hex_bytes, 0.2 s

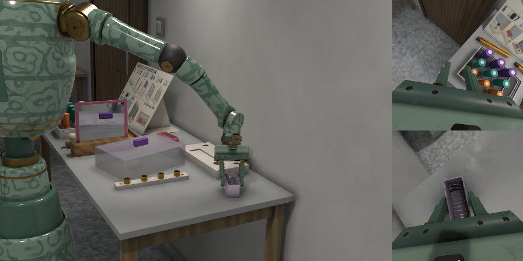R 138 598 1434, 3 87 -49, -100 0 -6, 51. L -713 430 2194, 35 78 52, 84 -1 -54, 34. Base. Camera 634, 1 28 96, 100 -3 0

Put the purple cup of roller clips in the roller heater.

7FF7FE7FA800800800A65800800800800800800B1B800800800
